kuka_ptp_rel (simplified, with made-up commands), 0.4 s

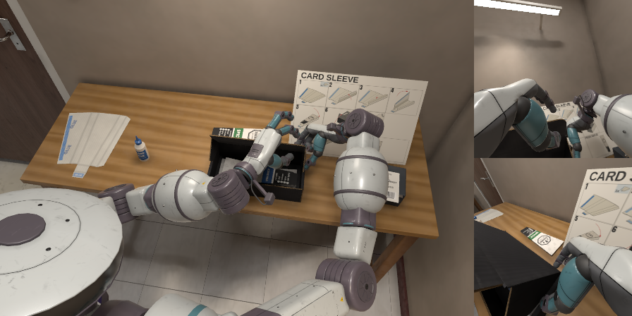R joints 81 32 -29 70 80 -92 -4, 820 -226 87, -48 32 -82, 77 60 -22, 48, tips 22 11 153, 22 104 155, 9 54 93. L joints 75 9 -60 120 -23 -80 78, 704 -207 274, 69 -41 -60, -71 -18 -68, 67, tips 17 -26 152, 30 -90 155, 6 -136 151. Torso joints 403. Base. Camera 73 -336 1082, 53 25 -81, 39 -92 -3

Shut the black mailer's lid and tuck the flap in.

R: PTP_REL {A1 -0.29, A2 0.04, A3 -0.02, A4 0.02, A5 -0.05, A6 0.28, A7 -0.23}
R: GRIP(35.9)
R: SET_thumb({thumb_x -0.1, thumb_y 0.9, thumb_z -0.1})
L: PTP_REL {A1 -0.07, A2 0.10, A3 -0.86, A4 -2.48, A5 -1.01, A6 2.20, A7 1.60}
L: GRIP(70.3)
L: SET_middle({middle_x -0.1, middle_y -7.0, middle_z 0.3})
SET_torso({t1 -1.2})
